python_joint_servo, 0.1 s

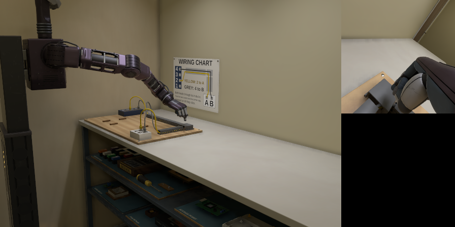R joints 83 14 -126 53 54 -71 134, 664 -218 915, 28 -13 -95, 34 -91 22, 0, tips 18 37 68, 15 40 104, 5 37 62, -9 34 56, -19 32 51. Torso joints 737. Base. Camera -257 -1645 1287, 50 85 -20, 86 -51 0
arm.servo_j([1.457, 0.249, -2.197, 0.925, 0.939, -1.245, 2.335])
arm.gripper.move(0.000)
arm.move_thumb(0.018, 0.037, 0.068)
arm.move_index(0.015, 0.040, 0.104)
arm.move_middle(0.005, 0.037, 0.062)
arm.move_ring(-0.009, 0.034, 0.056)
arm.move_little(-0.019, 0.032, 0.051)
torso.move(0.737)
base.move(0.000, 0.000, 0.000)

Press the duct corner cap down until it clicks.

arm.servo_j([1.444, 0.215, -2.236, 0.896, 0.896, -1.239, 2.258])
arm.move_index(0.014, 0.041, 0.105)
arm.move_middle(0.005, 0.036, 0.063)
arm.move_little(-0.019, 0.032, 0.050)
